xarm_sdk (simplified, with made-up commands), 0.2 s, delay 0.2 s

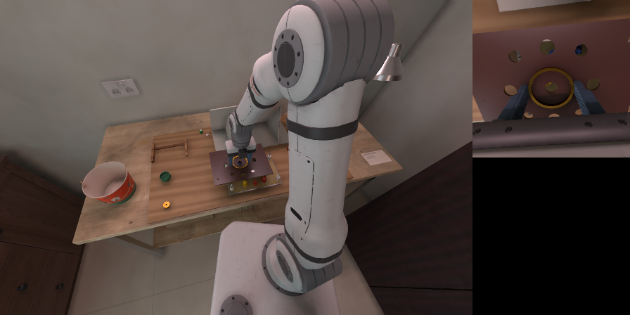R 419 175 935, 0 1 -100, 31 -95 -1, 67. Base. Head 5 54. Camera -3 156 1543, 59 5 -81, 8 -100 0
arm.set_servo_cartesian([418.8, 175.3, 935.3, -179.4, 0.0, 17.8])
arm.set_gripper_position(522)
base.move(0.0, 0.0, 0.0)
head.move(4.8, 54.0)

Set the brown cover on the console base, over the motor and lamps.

arm.set_servo_cartesian([418.4, 122.2, 924.6, -179.7, 0.1, 17.9])
arm.set_gripper_position(446)
base.move(-0.1, 0.0, 0.0)
head.move(4.7, 54.0)
